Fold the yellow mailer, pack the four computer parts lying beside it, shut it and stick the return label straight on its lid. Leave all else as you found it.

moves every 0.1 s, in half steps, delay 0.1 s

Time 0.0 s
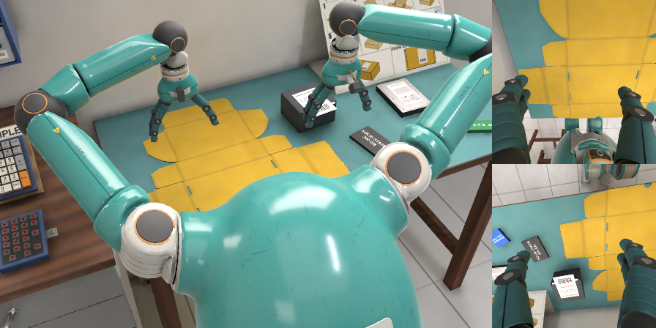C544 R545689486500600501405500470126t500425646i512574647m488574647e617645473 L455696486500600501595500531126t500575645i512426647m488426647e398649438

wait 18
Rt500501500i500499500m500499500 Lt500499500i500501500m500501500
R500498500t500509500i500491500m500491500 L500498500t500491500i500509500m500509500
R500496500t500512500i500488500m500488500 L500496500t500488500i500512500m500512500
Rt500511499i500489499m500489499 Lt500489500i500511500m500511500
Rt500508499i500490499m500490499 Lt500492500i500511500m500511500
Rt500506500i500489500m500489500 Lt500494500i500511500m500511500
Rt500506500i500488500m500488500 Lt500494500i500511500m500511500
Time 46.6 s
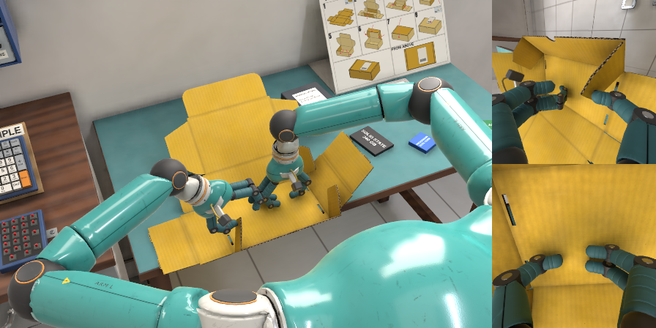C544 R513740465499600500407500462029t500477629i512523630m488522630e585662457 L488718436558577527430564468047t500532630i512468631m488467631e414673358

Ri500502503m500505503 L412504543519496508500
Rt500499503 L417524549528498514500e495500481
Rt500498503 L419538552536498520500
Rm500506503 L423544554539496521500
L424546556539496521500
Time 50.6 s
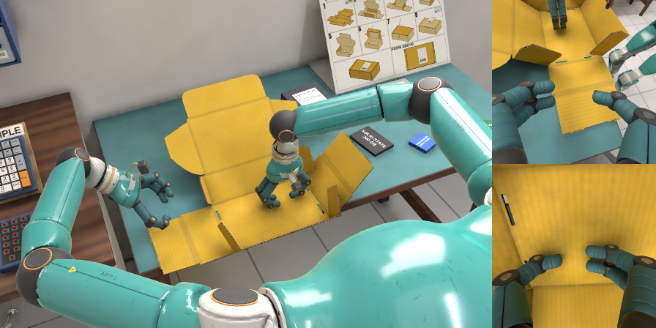C544 R513740465499600501407500462030t500476629i512522630m488523630e585661457 L448720442573568508512500401048t500533629i512468631m488467631e416672364

Lt500503502i500497502m500497502
Lt500519508i500481509m500481509
Lt500542508i500455509m500455509
Lt500557497i500440497m500441497
Lt500546490i500450488m500451488
Ri500507503 Lt500527489
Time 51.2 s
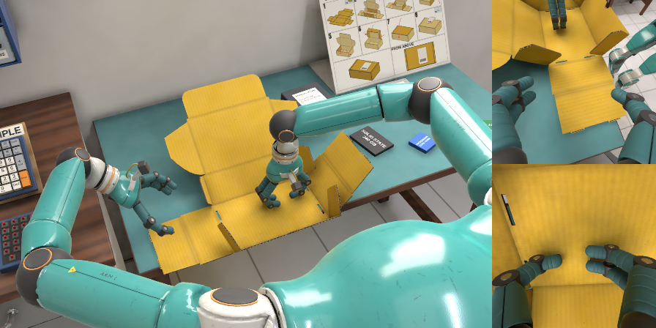C544 R513740465499600501407500462030t500476629i512522630m488523630e585661457 L448720442572568509512500401126t500573639i512425641m488425641e416672363

Lt500513492m500489493
hold
hold
L500502503e500492503
Le498478504
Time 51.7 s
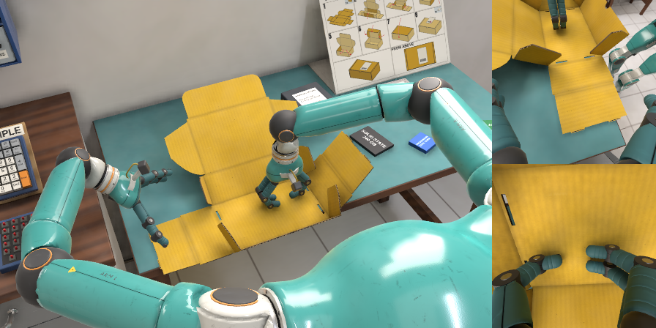C544 R513740465499600501407500462030t500476629i512523630m488523630e585661457 L448720442572568509511500401126t500602626i512398629m488399629e416672363

Ri500506504 Le498470507
R503524500 Le499468506
Le499468506
Le501470507
L498504501499500498500e502470509
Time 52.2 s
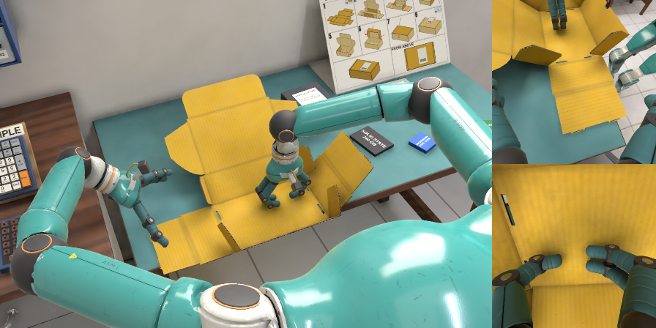C544 R513740465499600501407500462030t500476629i512523630m488523630e585661457 L448720442572568509511500401126t500602626i512398629m488399629e416664365

Le503470510
Rt500497502 Le505472509
Le505476509
hold
hold
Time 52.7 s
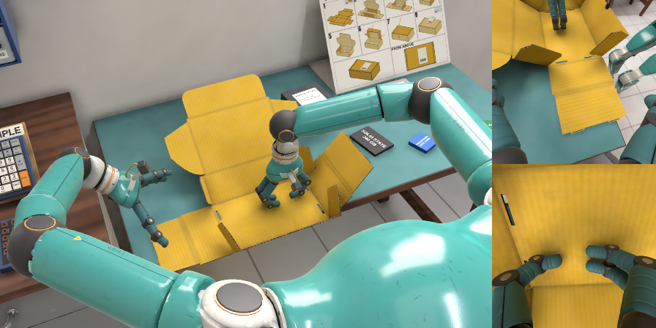C544 R513740465499600501407499462030t500476629i512523630m488523630e585661457 L448720442573568508511500401126t500602626i512398629m488399629e417657367

Ri500507504
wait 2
Rm500506504 L518528517e506522511
L538552529500498500500e509548518
L549560533e513558523
Rt500498502 L544556531e517554525
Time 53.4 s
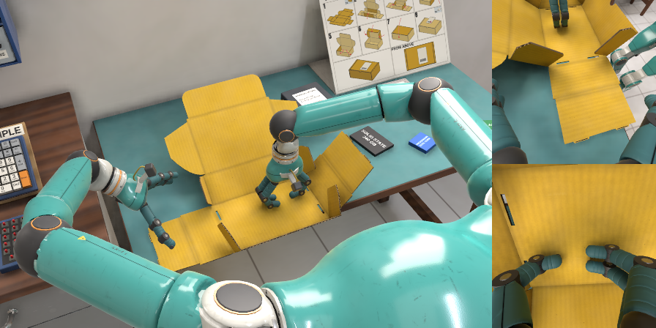C544 R513740465499600500407499462030t500476629i512523630m488523630e585662457 L452726445573568509512500401126t500602626i512398629m488399629e418662370

L542548528e518542524
L538540523
L536526517
L534508514
L524488499500498497500
